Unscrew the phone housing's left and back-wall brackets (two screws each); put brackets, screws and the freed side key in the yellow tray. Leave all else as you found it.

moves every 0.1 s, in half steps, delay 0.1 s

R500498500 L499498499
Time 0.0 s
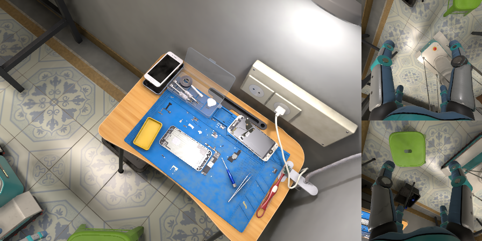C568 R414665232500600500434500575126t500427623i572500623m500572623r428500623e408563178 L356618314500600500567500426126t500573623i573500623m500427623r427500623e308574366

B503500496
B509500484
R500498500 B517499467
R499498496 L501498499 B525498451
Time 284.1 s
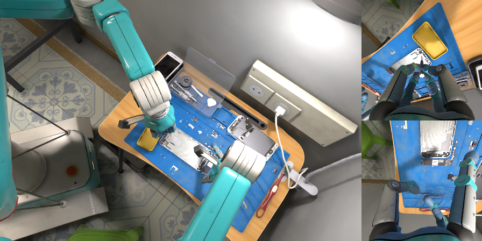C568 R534676278500600500599500517016t500485611i593500611m500514611r405500610e489616221 L494674313511599498410511541004t500509623i509500623m500491623r490500623e449620375

L499498501491408502500i488502493r513502493e499514501
L497500503487384504500t500492495i486502492m500513492r515502492
L497500503487380504500t500491495i485502491m500515491r516502491
L496500501489380502500t500490495i483502490m500517490r518502490
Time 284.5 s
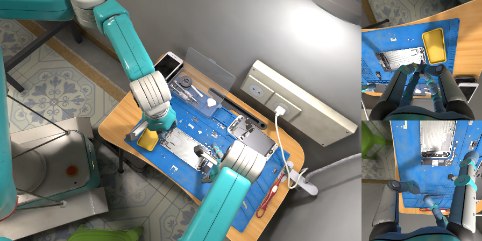C568 R534676278500600500599500517016t500485611i593500611m500514611r405500610e489617221 L494674313510599498401510486003t500509622i508500623m500492623r490500623e449622375

L494500500490380504500i483502490r518502490
L497498500488378505500t500490494i483502490r518502490
L497500500487378504500i483502490r518502490
L496500498489380502500i483502490r518502489e499520499
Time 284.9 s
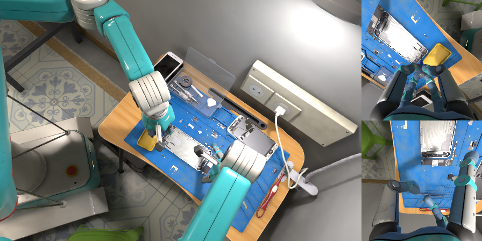C568 R534676278500600500599500517016t500485611i593500611m500514611r405500610e489616221 L493674314509600498449503414003t500508623i508500623m500492623r491500623e449624375

L496498498487380504500i483502490r518502489
L497500497487380504500i483502490r518502489
L499498496487380504500i483502490r518502489
L499498496490380504500i483502490r518502489
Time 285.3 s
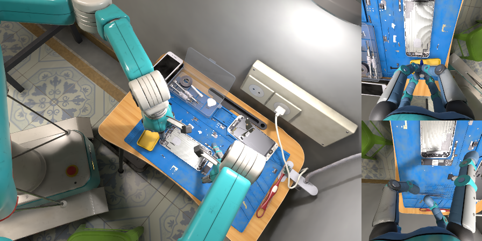C568 R534676278500600500599500517016t500485611i593500611m500514611r405500610e489617221 L492674313509600497534494406003t500508622i508500623m500492623r491500623e449627375

L500500497488380505500i483502490r518502489
L500498497487380504500i483502490r518503489e497520494
L500498497489378502500i483502490r518503489
L500500497490380504500i483502490r518503489
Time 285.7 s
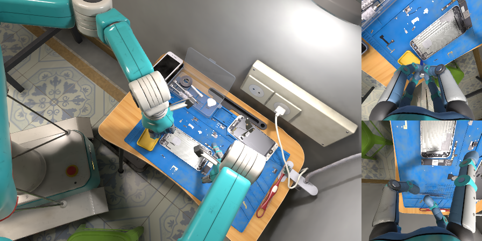C568 R534676278500600500599500517016t500485611i593500611m500514611r405500610e489616221 L493674313509599496594490468003t500508622i508500623m500492623r491500623e448630374

L503498497487380504500i483502490r518503489
L504498499487380504500i483502490r518503489
L503498500488380505500i483503490r518503489e496524490
L503498500488380505500i483503490r518503489
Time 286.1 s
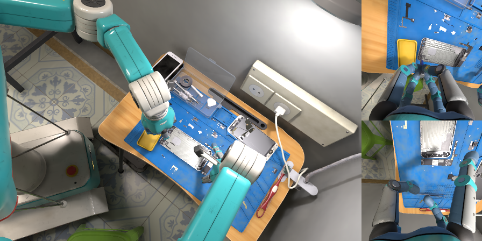C568 R534676278500600500599500517016t500485611i593500611m500514611r405500610e489616221 L493674312510599496584494553003t500508622i508500623m500492623r491500623e448633372

L501498501490386504500i483503490r518503489
L500492500493428501500i483503490r518503489
L497486500497480500500i483503490r518503489
L497488500504542499500t500492496i486502492m500514492r515502491
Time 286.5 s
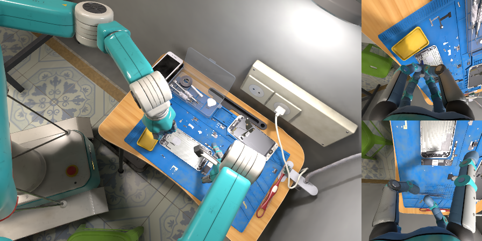C568 R534676278500600500599500517016t500485611i593500611m500514611r405500610e489617221 L494674312510599496526501597003t500508622i508500623m500492623r491500623e447637371

L497492500510590496500t500493497i488502494m500511494r513502493
L497496500512612495500i488502494r513502493
L497496500512616495500t500492495i487502492m500512493r514502492
L497496500510616496500t500491495i485503491m500514492r516503491
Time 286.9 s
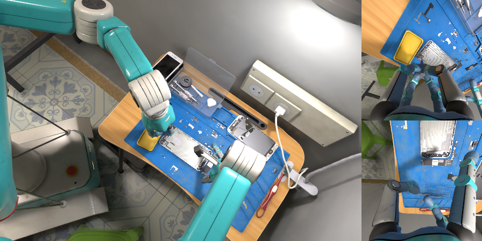C568 R534676278500600500599500517016t500485611i593500611m500514611r405500610e489616221 L493673312510599497571495570004t500509623i509500623m500492623r490500624e448634372

L494498500511616498500t500490494i483503490m500516491r517503490
L496498501513614496500i483503490m500517490r518503489
L497496503512614495500i483503490r518503489
L497496503510616496500i483503490r518503489
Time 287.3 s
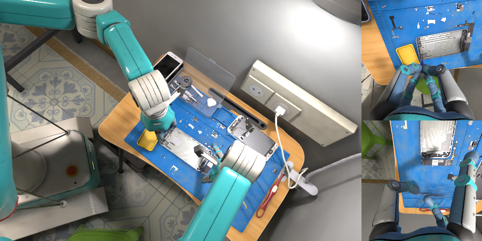C568 R534676278500600500599500517016t500485611i593500611m500514611r405500610e489616221 L493673312509600497599491493003t500508623i508500623m500492623r491500624e448630373

L497498503510616496500i483503490r518503489
L500498503512616495500i483503490r518503489e500494503
L500498503512616495500i483503490r518503489
L499496501513616496500i483503490r518503489
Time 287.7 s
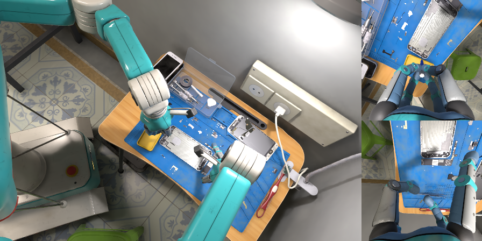C568 R534676278500600500599500517016t500485611i593500611m500514611r405500610e489616221 L492673313509600497559492420003t500508623i508500623m500492623r491500624e449627375

L500496503513614496500i483503490r518503489
L501496501510614496500i483503490r518503489
L501496501510616496500i483503490r518503489
L501498501513616496500i483503490m500516490r518503489
